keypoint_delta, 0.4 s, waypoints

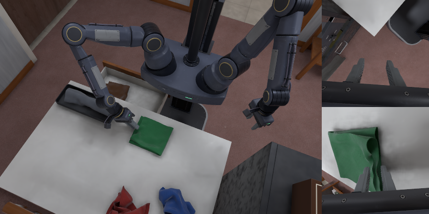R -87 1112 473, 57 79 -22, -73 61 29, 22. L 449 917 422, 0 100 0, -24 1 97, 45. Base. Camera 1940, 4 88 47, 100 -5 0

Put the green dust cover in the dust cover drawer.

R484493507501499499494504502 L500500500500500500500500500 B500500500
